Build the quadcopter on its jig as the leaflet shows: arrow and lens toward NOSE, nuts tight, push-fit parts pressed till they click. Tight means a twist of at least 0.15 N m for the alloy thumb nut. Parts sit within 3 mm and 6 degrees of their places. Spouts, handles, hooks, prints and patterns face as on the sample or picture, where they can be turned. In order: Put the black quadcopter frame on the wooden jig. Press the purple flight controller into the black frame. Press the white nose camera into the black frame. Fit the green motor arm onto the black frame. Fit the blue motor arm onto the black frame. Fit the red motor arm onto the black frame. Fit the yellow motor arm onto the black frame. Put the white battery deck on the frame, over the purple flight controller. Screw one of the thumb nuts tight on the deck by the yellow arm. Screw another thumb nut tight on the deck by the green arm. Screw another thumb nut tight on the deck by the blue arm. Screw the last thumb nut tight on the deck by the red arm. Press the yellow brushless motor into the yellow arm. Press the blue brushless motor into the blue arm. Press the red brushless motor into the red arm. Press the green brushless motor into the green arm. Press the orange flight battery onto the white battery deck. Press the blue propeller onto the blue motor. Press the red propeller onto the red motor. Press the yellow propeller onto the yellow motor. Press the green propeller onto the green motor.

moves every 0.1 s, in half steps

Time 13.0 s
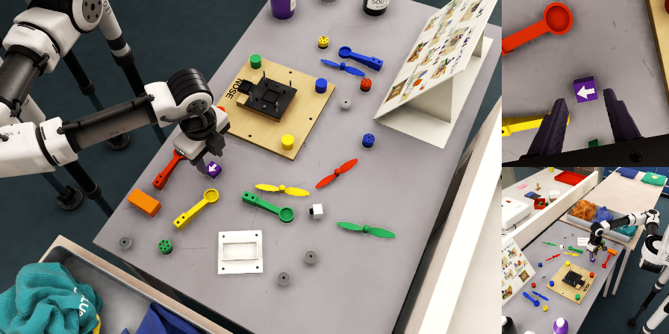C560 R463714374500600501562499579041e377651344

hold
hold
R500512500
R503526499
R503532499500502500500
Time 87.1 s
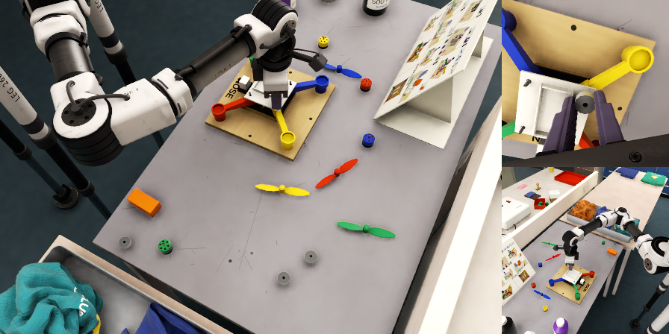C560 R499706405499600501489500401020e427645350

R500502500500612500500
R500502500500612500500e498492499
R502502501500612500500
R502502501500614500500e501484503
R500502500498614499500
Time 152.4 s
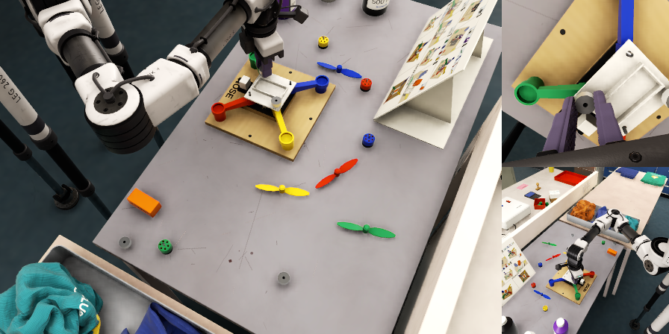C560 R492706428499600500535500406020e438646356

R500500500500604500500e498488499
R500500500500604500500
R500500500500604500500
R500500500501604498500e499488502
R500500500501604498500
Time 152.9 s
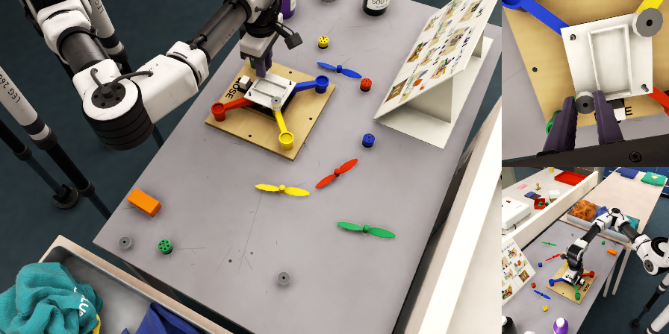C560 R492706428499600500447500415020e438643356

R500500500500596500500
R500500500500582500500e498492499
R500500500500552500500
R500500500500522500500
hold
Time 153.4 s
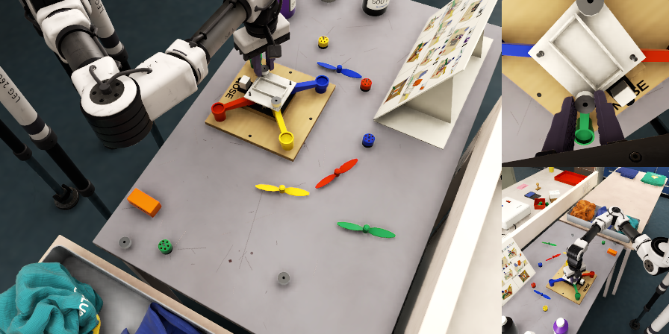C560 R492706428499600500414499448021e438642356

hold
R501500498500504500510
hold
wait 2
R500500500
hold
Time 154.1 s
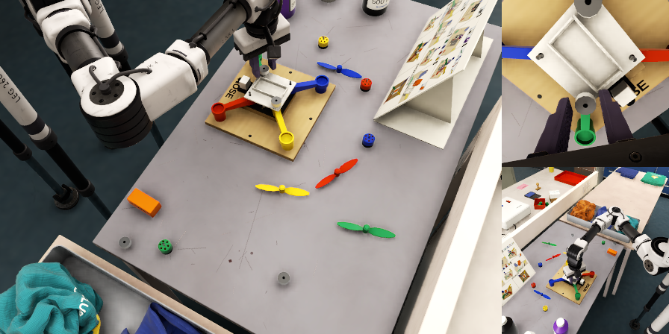C560 R492706428499600500414499450031e438642356

R500488500
R500468500500498500500
R501460478500494500505
R503466442500490500500e456484480
R507474409500484500500e438492471
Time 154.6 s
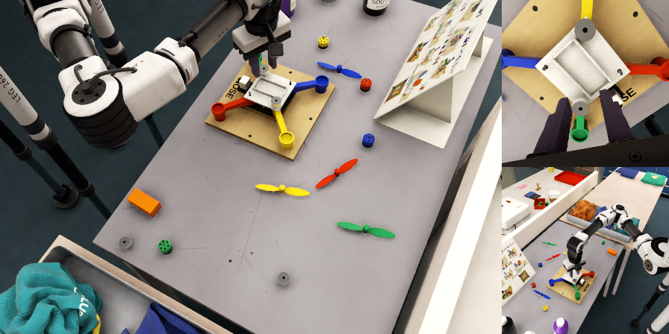C560 R493699420499600500417500445036e433639354

R508480387500478500500e430500470
R507490375500474500500e428510471
R507496371500472500500e432514475
R507504371500468500500e439514480
R509510372500466500500
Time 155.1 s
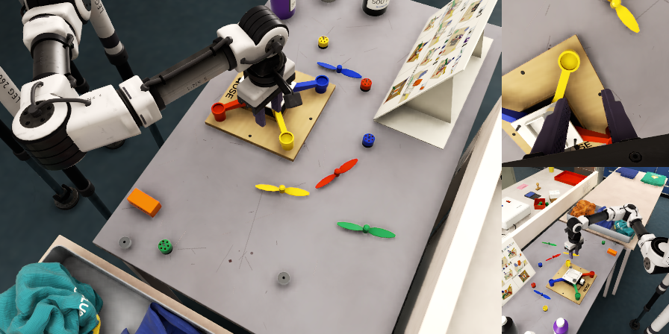C560 R495697386500600501434501425036e415641347

R509516372497466501500
R509520372497466501500e468516492
R509522372500466500500e478516494
R509520372498466499500e488512497
R508522374498466499500e496514498
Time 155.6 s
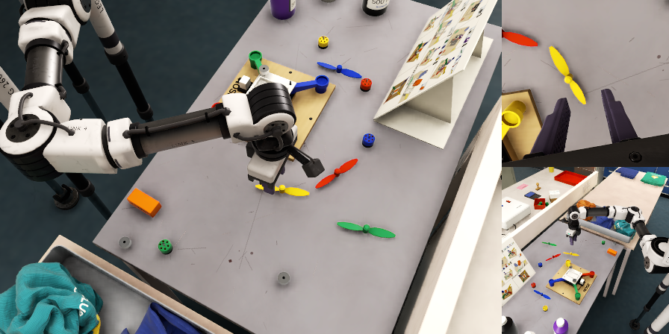C560 R497703351499600501460500408036e407646345

R510524374498468499500e504518500
R511526377498472499500e517516501
R510528383498474499500e522510504
R508528398498478499500
R506526415498484499500
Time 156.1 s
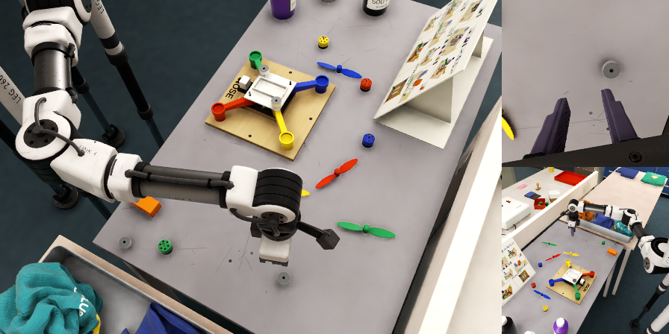C560 R498710321499600501483501401036e411650345

R507524437498490499500
R506526459498494499500
R506522478498496499500
hold
hold
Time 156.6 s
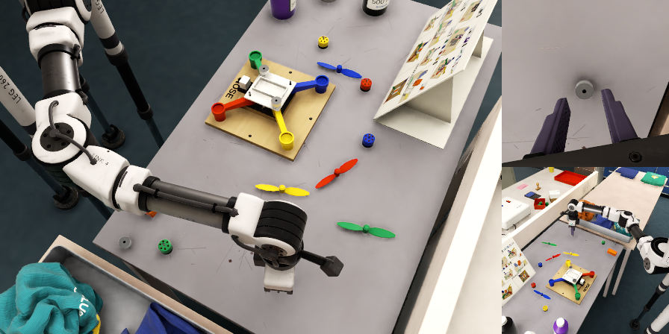C560 R499715313499600501487501401036e416654346

hold
hold
R503512499
R504524500
R504528502
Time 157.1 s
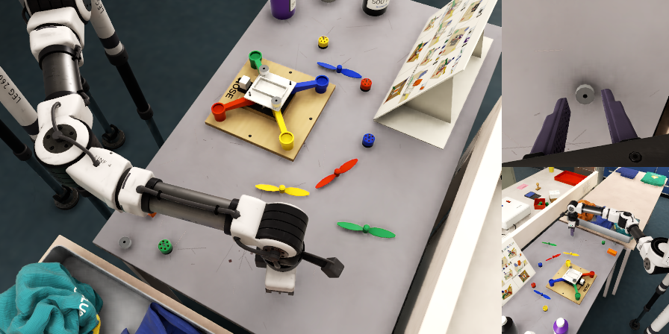C560 R499719313499600500487500401036e416655347

R502526501
R500522500
R500516500
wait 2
R500500500500500500463
hold
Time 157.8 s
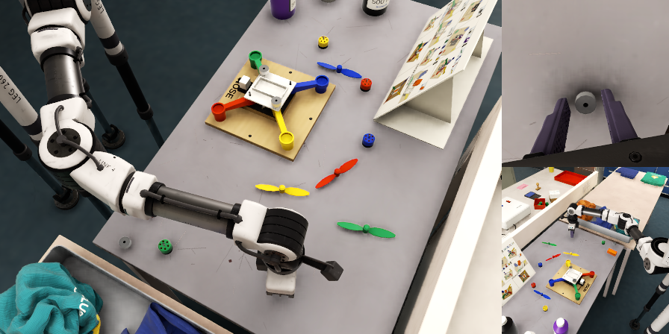C560 R499723313499600500487500401036e416658347

hold
hold
hold
hold
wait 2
R500482500500498500500e503484499
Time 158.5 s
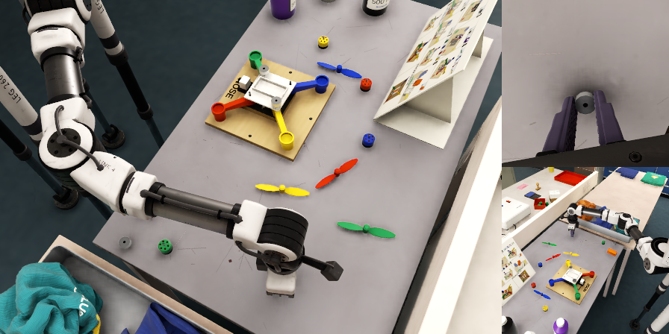C560 R499723313499600500487500401020e416658347

R499464506500492500500e499474497
R502456529500478500500e491474496
R504462557500460500500e483482494
R506464578500442500500e480484495
R505468590502426501500e484480497
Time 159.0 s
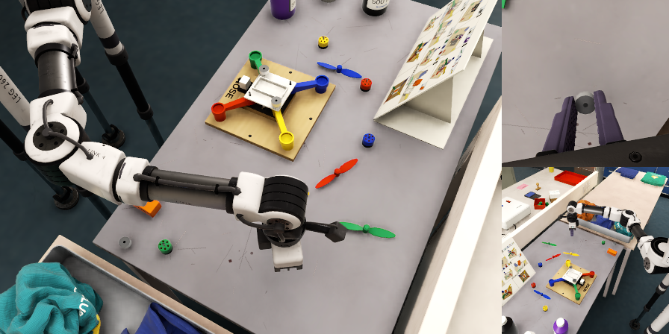C560 R500713324499600500516500401020e413652346

R505472599502412501500
R506474602502404501500
R507476598500398500500e502488501
R506480596500396500500e510486502
R506482593502398501500e512490503
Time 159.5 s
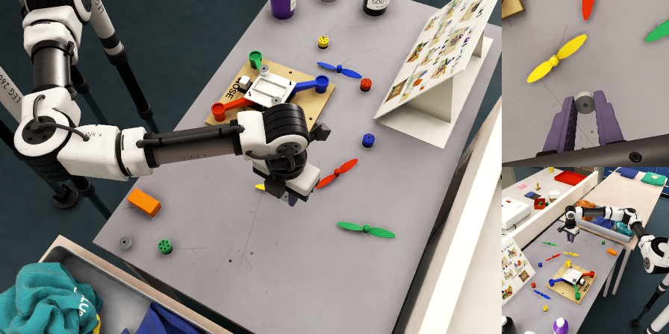C560 R502706350500600500587500452020e412648346

R505482588502398501500e518498504
R506482587500396500500e520498505
R505484588500396500500e523492506
R505484588500398500500e527492508
R507484589500398500500e535500510
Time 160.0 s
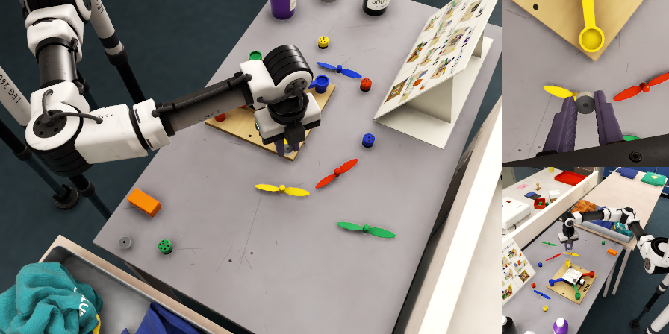C560 R504701374499600500590500544020e418647347

R506486591500398500500e541502512
R506488593502396501500e542496515
R506490597502396501500e546496519
R507488600500400500500e553500523
R507494600500408500500e555506523
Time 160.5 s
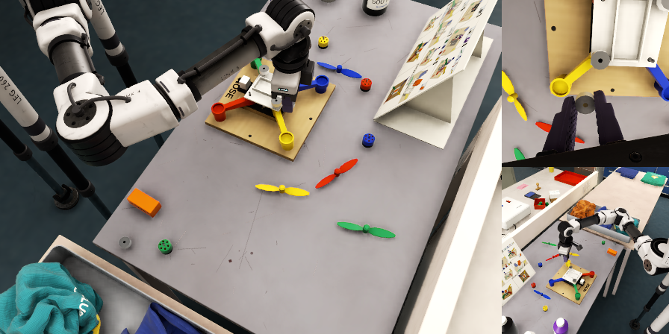C560 R505697400499600500515500599020e430646351

R506504596500418500500e554508525
R506514582502434501500e549506527
R505518566502452501500
R503522541500472500500
R502524519500488500500
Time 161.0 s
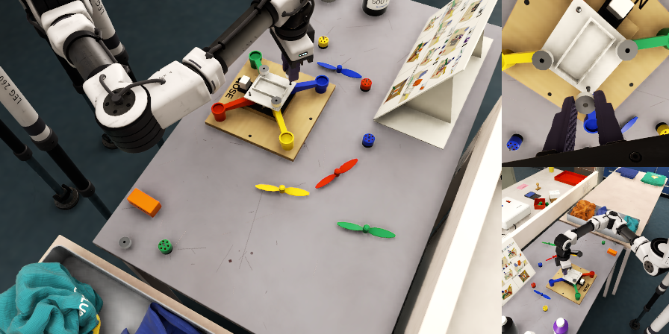C560 R507700419499600500461500592020e442648358

R500516504
hold
R500500500501500498500
hold
hold
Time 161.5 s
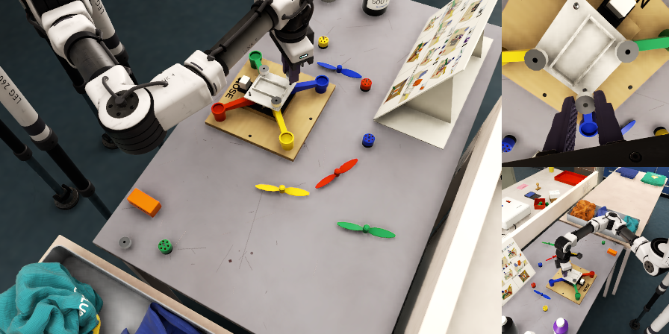C560 R507702420500600501459499591020e442650358

R498502499500498500500
R498506499
R498512499500498500500
R500516500
R500516500
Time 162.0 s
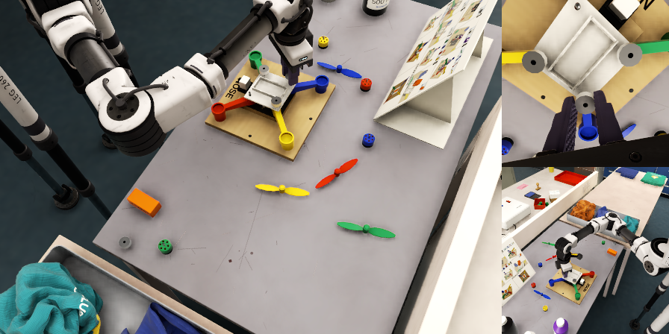C560 R506705420499600501458499591020e441651357

R500510500
R500504500
hold
hold
R500504500500536500500
R500504500500572500500e500496500
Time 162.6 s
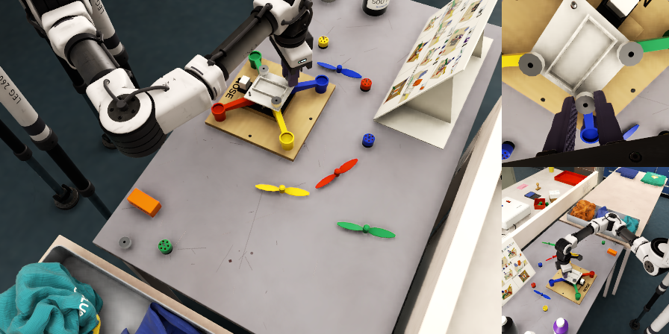C560 R506706420500600500467499594020e441652357

R500504500500594500500
R500504500500606500500e500498500
R500504500500612500500
R500504500500614500500e500496500
R500504500502614501500
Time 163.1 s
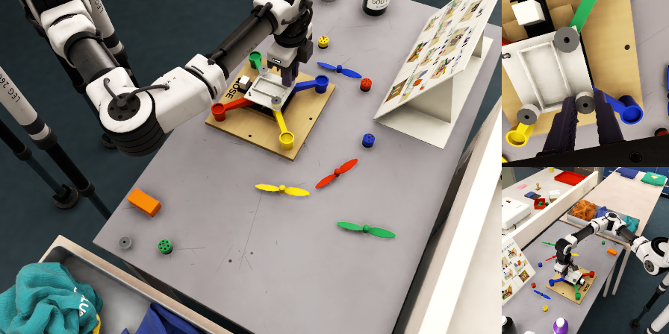C560 R506706420500600500559500581020e442651357

R500504500502614501500e498496499
R500502500500612500500
R500502500500612500500e498492499
R500502500500614500500
R500502500500614500500
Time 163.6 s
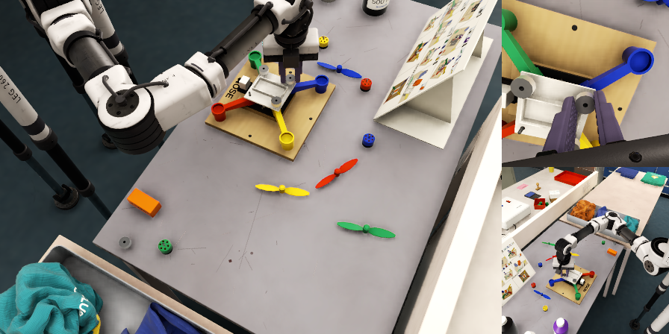C560 R507706420499600500599501489020e442650357

R500502500500612500500e500496500
R500502500500612500500
R500502500500612500500e498490499
R498502499500612500500
R498502499500612500500
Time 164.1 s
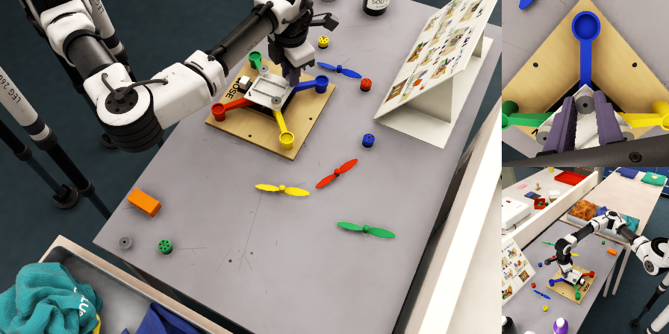C560 R507706420499600500540501408020e442648358

R500502500500612500500e500496500
R500502500500612500500
R500502500500612500500e498490499
R500502500500612500500
R500500500500612500500e498490499
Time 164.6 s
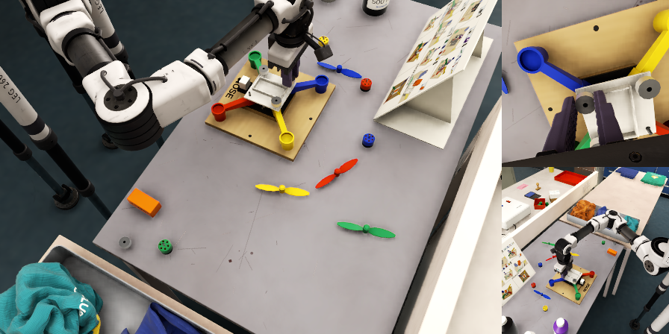C560 R507706420499600500441500419020e441647358

R499500502501614498500
R499500502500612500500e498490499
R500500500500612500500
R500500500501610498500e496492498
R500500500501600498500
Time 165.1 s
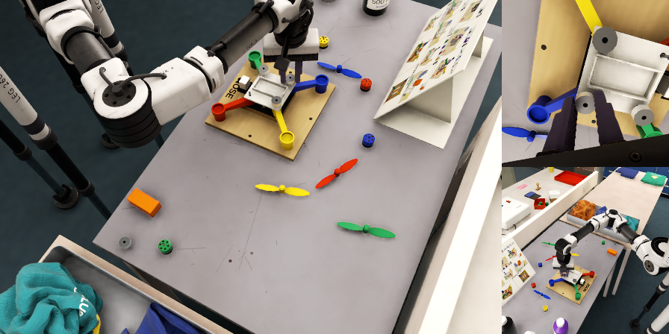C560 R506706420499600500401499511020e441644358

R500500500500584500510e496490498
R500500500500552500509
hold
hold
hold
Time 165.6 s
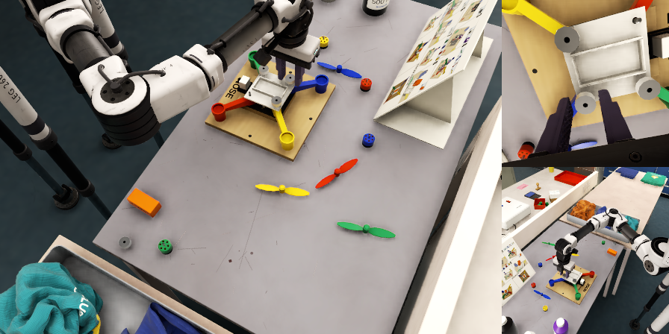C560 R506706420499600500413499549030e441643358

hold
hold
hold
R500500500500464500500
R500500500500426500500
R500500500500402500500e502506501
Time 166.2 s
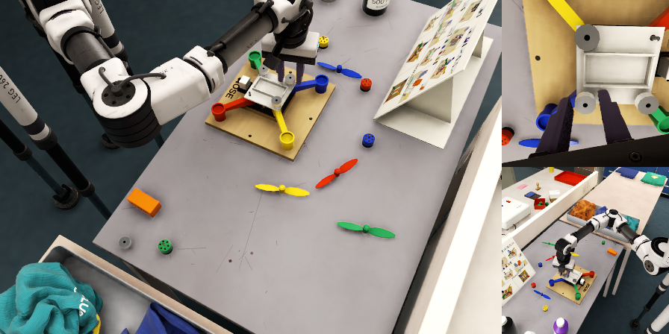C560 R506706420499600500401499515029e441645358

R500500500500390500500
R500500500500384500500e502506501
R500500500500384500500
R500500500500384500500e502508501
R500500500500384500500
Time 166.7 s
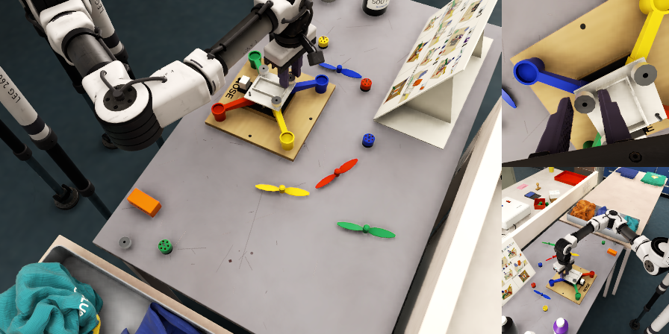C560 R506706420499600500440500420029e441647357

R500500500500382500500e500504500
R500500500500382500500
R500500500500384500500e500502500
R500502500500384500500
R500500500500384500500e502506501
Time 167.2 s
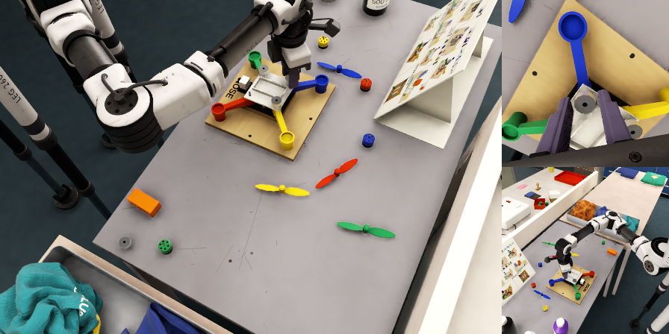C560 R506706420499600501543501410029e441648357

R500500500500384500500
R500500500498384499500e500500500
R500502500498382499500
R500500500500382500500e500504500
R500498500500384500500
